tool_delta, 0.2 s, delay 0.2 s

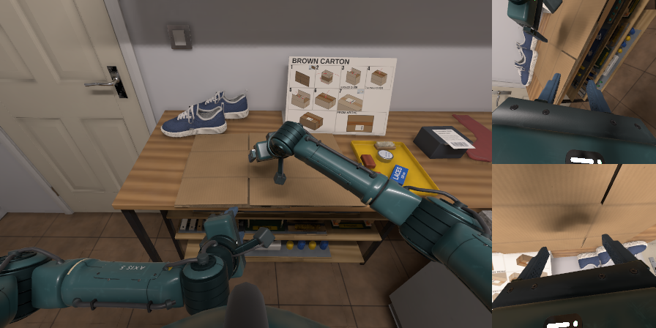R 70 452 541, -12 76 64, -97 4 -24, 101. L -23 446 291, 16 54 82, 23 79 -57, 50. Base. Head 0 42. Camera 547, 0 67 74, 100 0 0

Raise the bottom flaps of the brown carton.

R527497538512525527500 L505522500518526528494 B500500500
